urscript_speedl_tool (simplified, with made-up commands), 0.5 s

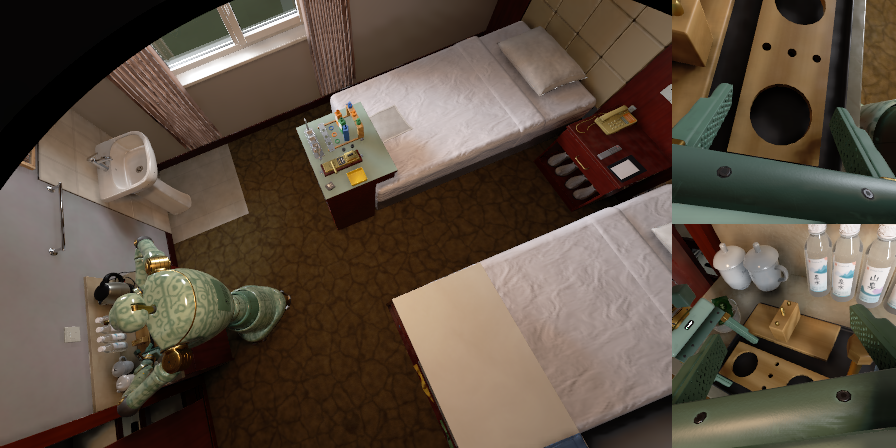R -1387 1591 -23, -51 47 -73, -82 0 57, 110. L -1335 1772 -157, -26 71 66, 93 0 37, 87. Base. Camera 1810, -11 94 31, 99 11 0

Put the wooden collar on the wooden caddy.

right: speedl(in_tool([0.000, 0.000, 0.000, 0.00, 0.00, 0.00]), a=5)
right: rq_move(0)
left: speedl(in_tool([-0.003, 0.000, 0.017, -0.01, -0.01, 0.01]), a=5)
left: rq_move(53)
set_base([0.000, 0.000, 0.000])
